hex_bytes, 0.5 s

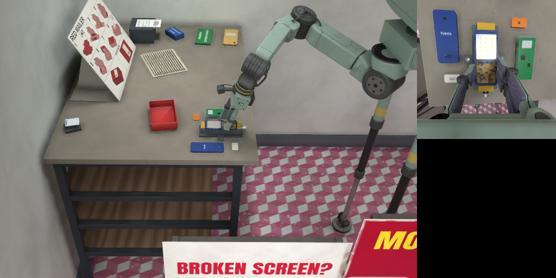R 82 982 1267, -31 95 8, 0 -9 100, 42. Base. Camera 1034, 1 64 76, 100 -1 0

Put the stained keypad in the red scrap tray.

80F8047CE801809800ADA800800800
